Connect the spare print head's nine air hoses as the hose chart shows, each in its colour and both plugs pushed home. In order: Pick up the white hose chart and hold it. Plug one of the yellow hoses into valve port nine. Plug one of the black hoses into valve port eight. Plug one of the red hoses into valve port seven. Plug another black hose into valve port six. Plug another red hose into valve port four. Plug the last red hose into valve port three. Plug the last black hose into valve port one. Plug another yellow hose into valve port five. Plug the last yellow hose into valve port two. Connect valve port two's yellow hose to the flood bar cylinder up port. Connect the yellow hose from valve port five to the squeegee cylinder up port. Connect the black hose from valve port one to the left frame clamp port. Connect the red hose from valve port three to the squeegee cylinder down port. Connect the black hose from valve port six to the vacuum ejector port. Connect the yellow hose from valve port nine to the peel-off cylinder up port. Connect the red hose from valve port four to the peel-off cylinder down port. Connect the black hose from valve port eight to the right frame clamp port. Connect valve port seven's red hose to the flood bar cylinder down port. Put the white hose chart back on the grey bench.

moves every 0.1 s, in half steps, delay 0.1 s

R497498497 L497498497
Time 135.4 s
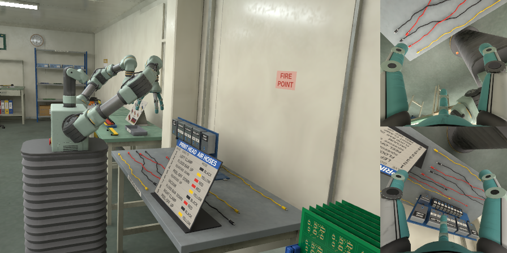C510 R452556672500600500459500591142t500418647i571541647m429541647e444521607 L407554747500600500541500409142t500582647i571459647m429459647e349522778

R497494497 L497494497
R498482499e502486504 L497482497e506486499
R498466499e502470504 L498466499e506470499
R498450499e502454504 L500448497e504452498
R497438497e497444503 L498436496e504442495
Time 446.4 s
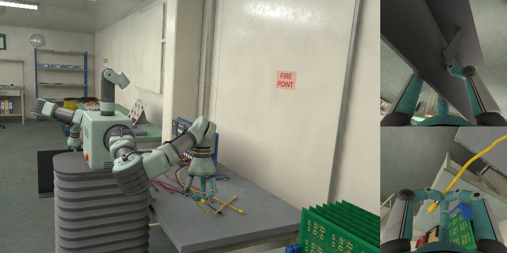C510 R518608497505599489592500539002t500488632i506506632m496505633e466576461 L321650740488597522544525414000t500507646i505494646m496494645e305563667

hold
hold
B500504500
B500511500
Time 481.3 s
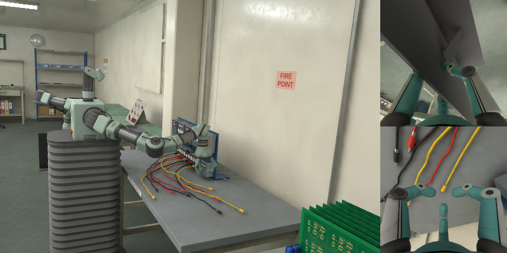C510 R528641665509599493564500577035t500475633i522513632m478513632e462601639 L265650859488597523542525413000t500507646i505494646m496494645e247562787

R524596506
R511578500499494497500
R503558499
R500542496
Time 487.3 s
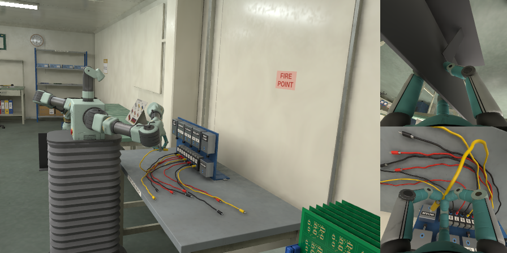C510 R462617690515599503481500598004t500489632i509506631m494505631e459580621 L264650859488597523542525413000t500507646i505494646m496494645e247562787

R465454614502462501500t500505497i496497497m504495496e544446618
R484460620502466501500t500504498i498498499m503496498e537456624
R509470622502474501500e529476627
R532478621502482501500e523496622
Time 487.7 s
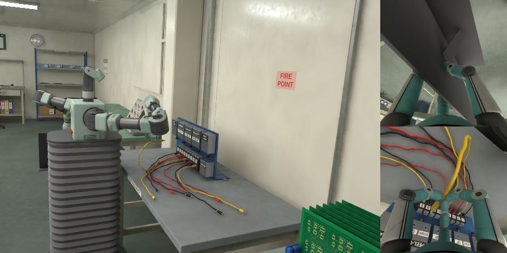C510 R456609709514599506459500591004t500489633i509506631m494506632e467570641 L265650860488597522542525413000t500507646i505494646m496494645e247562787

R555490614500488500500t500505497i497497498m504495497e516514612
R569498607501494498500t500506497i496496497m505495496
R577506598t500507496i494496496m506494495
R579510589t500508495i493495495m507494494
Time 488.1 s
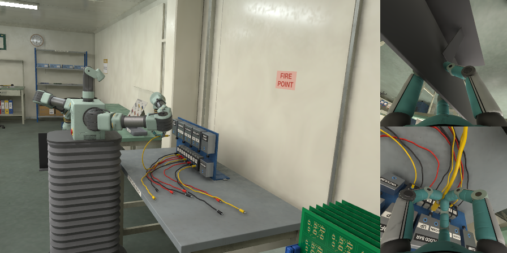C510 R465607733513599507451500587004t500489633i508506631m494506632e470571665 L265650860488597523542525413000t500507646i505494646m496494645e247562787

R573516572t500509494i492495494m508493493
R565524555i491494493m509492492e495548561
R561530540t500509494
R557538530
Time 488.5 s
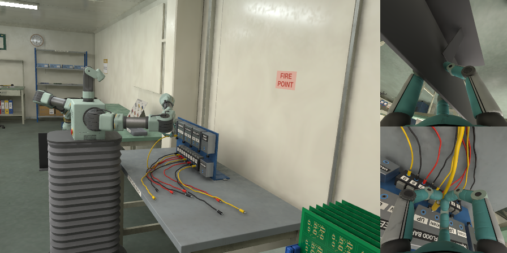C510 R476609745513599507451500587003t500489633i508506631m495506632e470575674 L265650860488597522542525413000t500507646i505494646m496494645e247562787

R554538522
R546534516
R529522508
Ri493495495m508493493
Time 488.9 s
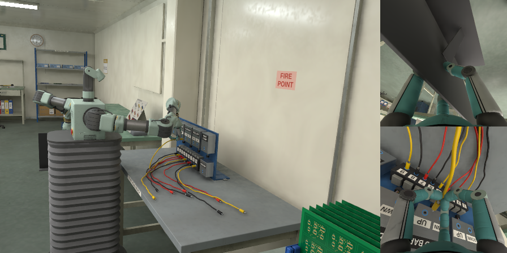C510 R486616750513599507451500587003t500489633i508506631m495506632e468585681 L265650859488597523542525413000t500507646i505494646m496494645e247562787

R503500497t500506496i496497497m505495495
Rt500505497i497498498m503496497
hold
hold
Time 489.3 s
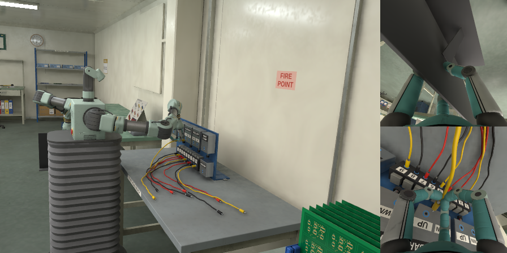C510 R487617751513599507451500587003t500489633i508506631m495506632e468585682 L265650859488597523542525413000t500507646i505494646m496494645e247562787

Rm503495497
hold
R499498497502502501500
R499496497503508499500
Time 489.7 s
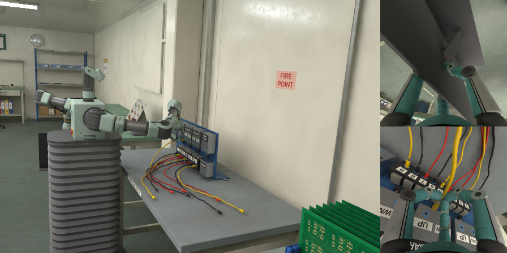C510 R487617751514599507451500587003t500489633i508506631m495506632e468585682 L265650859488597523542525413000t500507646i505494646m496494645e247562787

R499496497503514497500
R499496497502518496500
R499496497502520496500
R499496497502518496500
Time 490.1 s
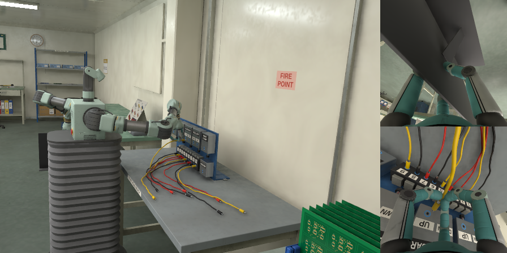C510 R487617751515599508457499590003t500489633i508506631m495506632e468585681 L265650859488597523542525413000t500507646i505494646m496494645e247562787

R499496497502514496500
hold
R500498496
hold
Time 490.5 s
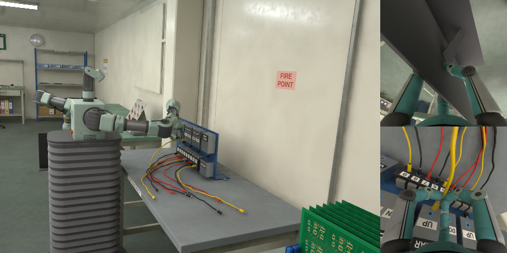C510 R487617751518598507465500594003t500489633i508506631m495506632e468583681 L265650859488597523542525413000t500507646i505494646m496494645e247562787

hold
hold
R505496498
R511496500499500502500
R514494502
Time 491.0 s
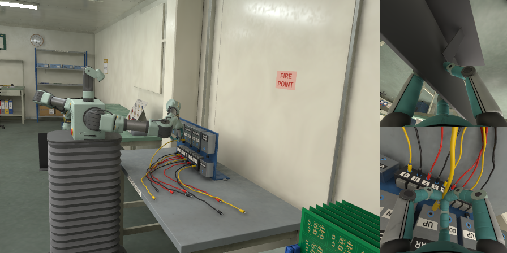C510 R487617751518598507466500594003t500489633i508506631m495506632e468583681 L265650859488597523542525413000t500507646i505494646m496494645e247562787

R514494502e496506520
R513496501e496508514
R511498500
R510500502
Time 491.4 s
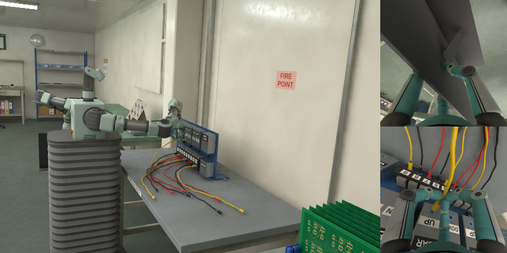C510 R490617752517598506466500594003t500489633i508506631m495506632e468584683 L265650859488597523542525413000t500507646i505494646m496494645e247562787

R510500502
R508500501
R508500501
R508498501
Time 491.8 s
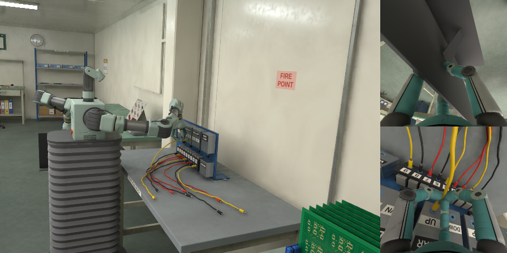C510 R492617753517598506466500594003t500489633i508506631m495506632e468584685 L265650859488597523542525413000t500507646i505494646m496494645e247562787

R508498501
R509496500i497497498
R512496499t500506496i496496497m505494496
Rt500507496i495496496m506494495
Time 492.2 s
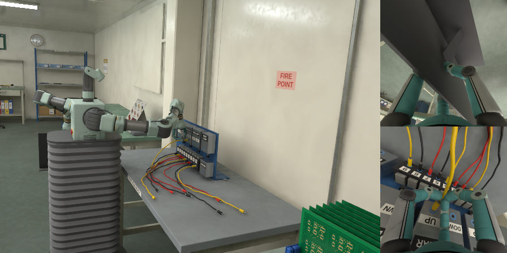C510 R493617754517598506465500594003t500489633i508506631m495506632e467585686 L264650859488597523542525413000t500507646i505494646m496494645e247562787

Rt500508495i493495495m507493494
Rt500509494i492495494m508493492
Rt500510494i491494494m509492492
Rm508492492
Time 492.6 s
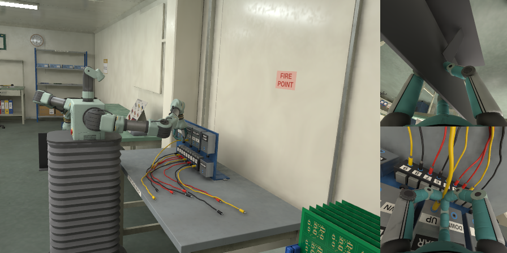C510 R494617754517598506465500594003t500489633i508506631m496506632e467585686 L265650859488597523542525413000t500507646i505494646m496494645e247562787

hold
Ri491494493
hold
R503498497503500493500t500514490i486491488m513489487
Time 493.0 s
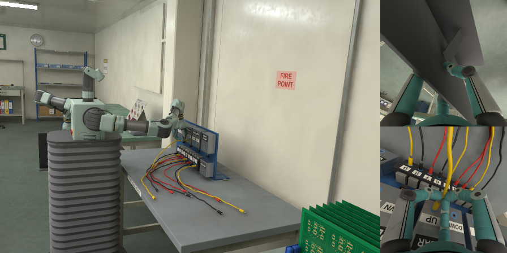C510 R494617754517598506465500594002t500489633i508505631m496506632e467585686 L264650859488597523542525413000t500507646i505494646m496494645e247562787

R503500497509500480500t500519485i481488481m519486479
R503500497515500467500t500519484i480488480
R506500496518500460500e497554472
R508498497517500466500t500519485
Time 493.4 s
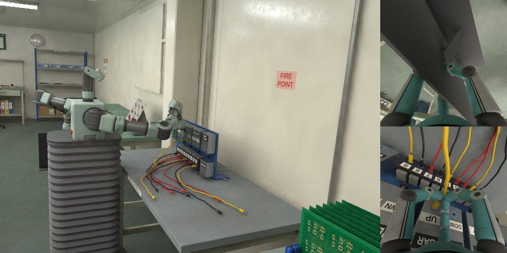C510 R494617754526596510465499594001t500490633i507505631m497506631e467588684 L264650859488597523542525413000t500507646i505494646m496494645e247562787

R512498499
R515496500
R517498501502500496500
R519498502
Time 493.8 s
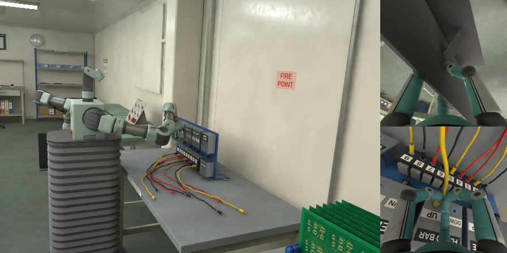C510 R495617754539590517465497594001t500490633i508505631m497506631e467594681 L264650859488597523542525413000t500507646i505494646m496494645e247562787

R522498501
R523498502
hold
hold
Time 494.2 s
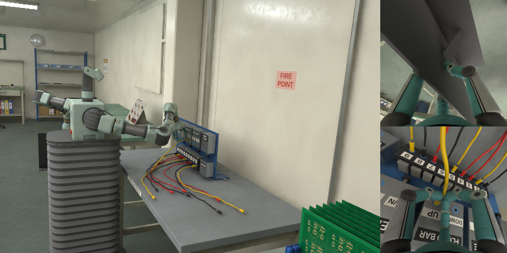C510 R496617755540590518464497593001t500490633i508505631m497506631e467594682 L264650859488597523542525413000t500507646i505494646m496494645e247562787

Ri480488481
hold
Rt500502499i499499500m499496500
R513498499t500505496i495496497m504494497
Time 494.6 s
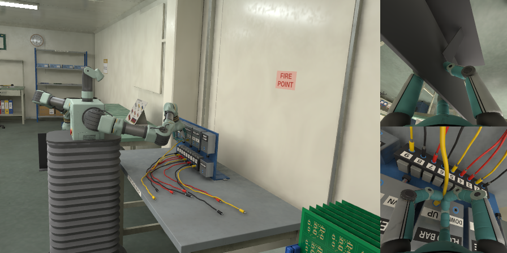C510 R496617755540590518464497593001t500490633i508505631m497506631e466595682 L264650859489597523542525413000t500507646i505494646m496494645e247562787

R508498497t500502497i498498498m500497498
R502498496t500497499i504502501m492502501
Rt500492500i508505502m486505502
Rt500492500i508506502m485505503
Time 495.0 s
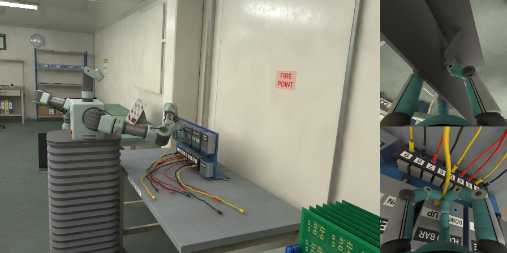C510 R496617755540590518465498593004t500487633i510505630m496505630e467594682 L264650859488597523542525413000t500507646i505494646m496494645e247562787

Rm488504502
Rt500498500
Ri501500500m492502501
hold
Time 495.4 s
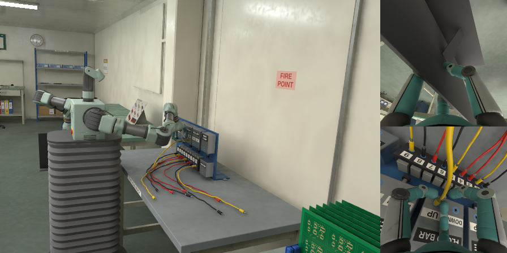C510 R496617755540590518464498593023t500479633i517510632m485510632e467594681 L265650859488597523542525413000t500507646i505494646m496494645e247562787

Rm494501501
hold
R498486495m495500501
R491468491499502502500
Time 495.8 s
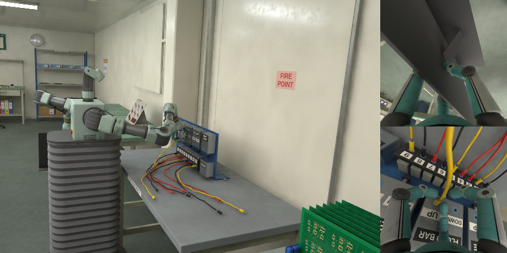C510 R496617755540590518464498593025t500479633i518510632m483511632e467595681 L264650859488597523542525413000t500507646i505494646m496494645e247562787

R476450485498502505500t500496500i504503500m491503501
R456438476496500509500m493503501
R437430464494502513500m499502500
R422426448490504517500m503500499
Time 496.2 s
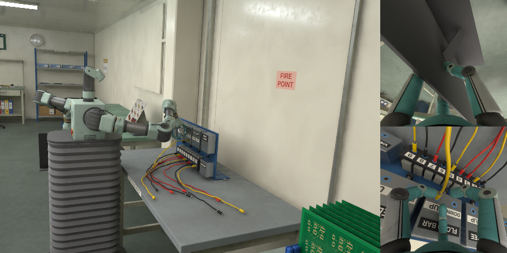C510 R492611754539591517465498594034t500477633i520512632m475513633e468587680 L265650860488597522542525413000t500507646i505494646m496494645e247562787

R420432428488512521500t500499500e505384459
R431446404490522522500
R448466385493534516500
R467482372496540514500m501500500
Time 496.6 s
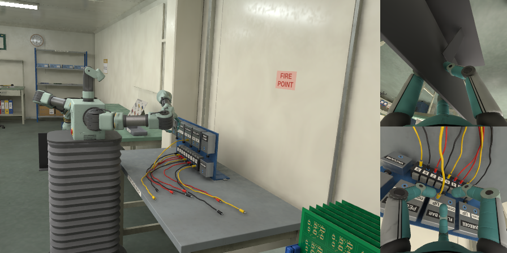C510 R479600743530595510470500596035t500475633i522513633m477513632e470568671 L264650859488597523542525413000t500507646i505494646m496494645e247562787

R478492368498544510500e488454394
R483498366499546508500e483468390
R485498366499548508500
R485498366499548506500
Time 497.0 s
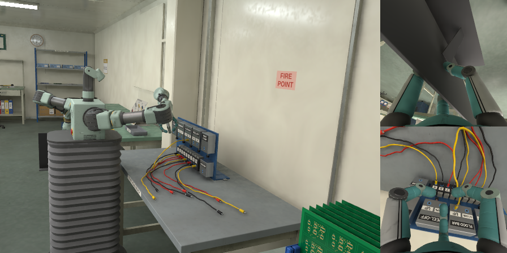C510 R475598721526597501495500600034t500475633i522513633m478513632e468559653 L265650859488597523542525413000t500507646i505494646m496494645e247562787

R486498369501546507500
R484500368501546507500
R487500367501546507500e453496389
R487500367501546507500e447502393
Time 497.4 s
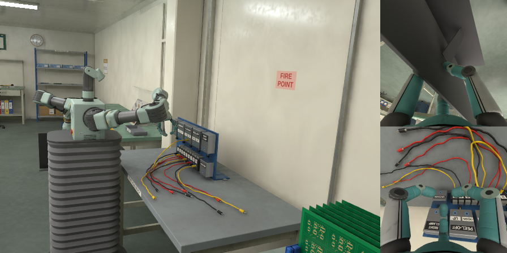C510 R472598699522597495523500597034t500475633i522513633m478513632e462555633 L265650859488597523542525413000t500507646i505494646m496494645e247562787

R487506367502546505500
R486514369502546505500
R486526369502546505500
R485538371502546505500
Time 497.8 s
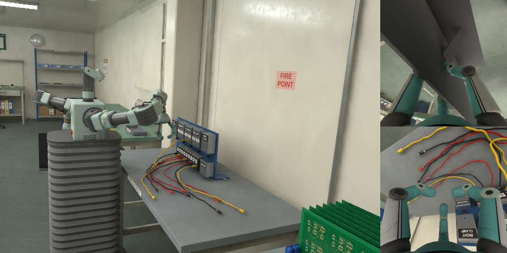C510 R470599676517598491548499588034t500475633i522513633m478513632e452556613 L265650859488597523542525413000t500507646i505494646m496494645e247562787

R486552374502544505500
R486564378502542505500
R488576383503540503500
R488584390503538503500
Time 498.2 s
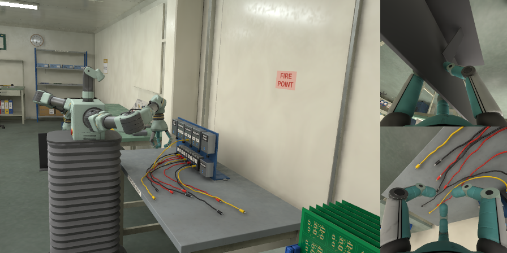C510 R467607655511599489570500572034t500475633i522513633m478513632e438565597 L265650859488597523542525413000t500507646i505494646m496494645e247562787

R488588394503536503500
R490588399503536503500
R492580409502532501500
R494566425502526501500
